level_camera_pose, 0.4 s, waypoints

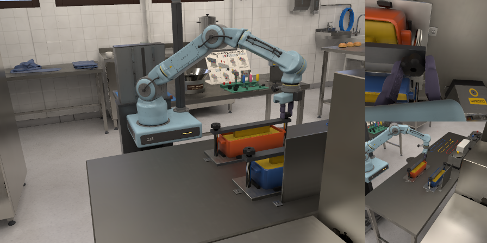R 404 397 1198, 0 100 0, 80 0 59, 35. Base. Camera 533, -1 33 94, 100 4 0
R601599549500600500580500559035 B500500500

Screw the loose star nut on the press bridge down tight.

R602599546500600500597500475000
